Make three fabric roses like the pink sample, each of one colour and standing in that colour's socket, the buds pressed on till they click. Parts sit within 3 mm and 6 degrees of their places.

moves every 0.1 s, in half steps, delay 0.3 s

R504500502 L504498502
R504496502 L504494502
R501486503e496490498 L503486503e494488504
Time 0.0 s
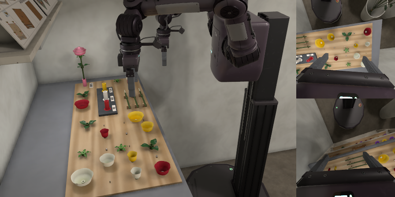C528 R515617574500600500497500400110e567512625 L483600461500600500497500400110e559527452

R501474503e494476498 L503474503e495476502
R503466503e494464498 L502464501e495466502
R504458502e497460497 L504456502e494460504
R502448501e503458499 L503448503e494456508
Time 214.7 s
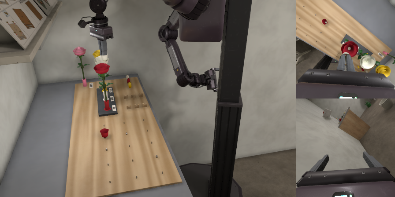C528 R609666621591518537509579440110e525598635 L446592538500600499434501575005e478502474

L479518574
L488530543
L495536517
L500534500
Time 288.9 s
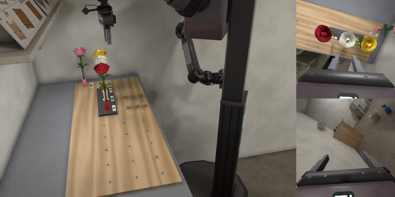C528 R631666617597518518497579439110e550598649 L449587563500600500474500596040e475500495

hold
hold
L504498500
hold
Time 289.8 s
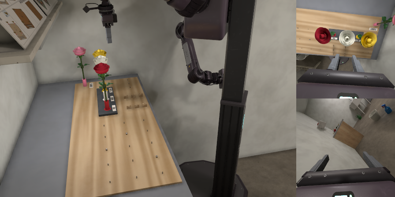C528 R631666617597518518497579439110e550598649 L450586563500600500480500598040e475500494

L470514529500468500500
L467520532500468500500
L465522531499468502500
L465524531499468502500
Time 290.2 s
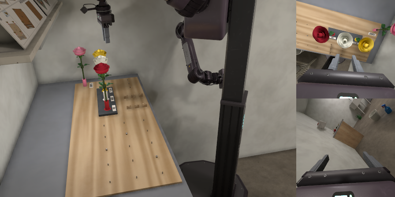C528 R631666617597518518497579439110e550598649 L445588567500600500461500592024e473500501

L467524532500468500500
L465524531502468501500
L465524531501468503500
L469522528499472502500
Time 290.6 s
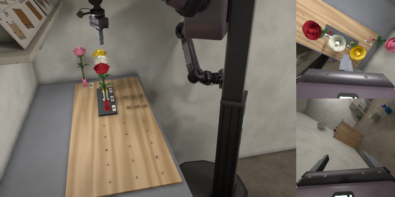C528 R631666617597518518497579439110e550598649 L436593574501600500440501580000e470504510

L477518523500478500500
L488510512502488501500
hold
hold
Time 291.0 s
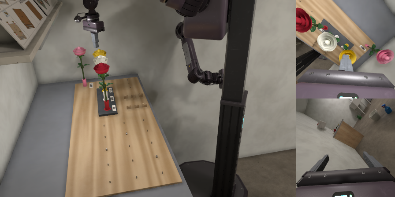C528 R631666618597518518497579439110e551598649 L429599581500600500423501564000e467509519

L503498497500500500500
hold
hold
L503508499
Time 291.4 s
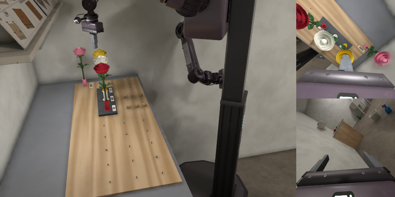C528 R631666617597518518497579439110e551598649 L429599581500600500423500564000e467510519

L503516499
L503518497
L503516499
L504510502
